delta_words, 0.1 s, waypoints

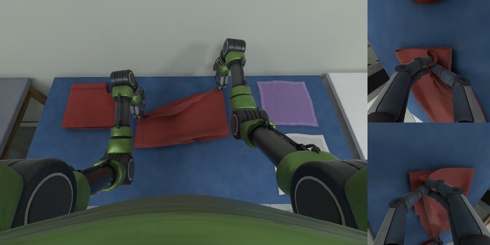R 188 770 541, 1 91 -41, 28 -40 -87, 0, tips 0 -7 144, 12 3 146, -12 2 146. L -220 791 382, 0 87 -49, 26 47 84, 0, tips 0 10 144, 12 -2 147, -12 -3 146. Base. Head 0 66. Camera 1626, 0 92 40, 100 0 0

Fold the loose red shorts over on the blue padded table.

R left 5 down 19 away 11 tipaway 1t500526484i500477487m500479489 L right 1 down 10 away 5 tipaway 1t500475486i500523486m500522488 B500500500 E499500
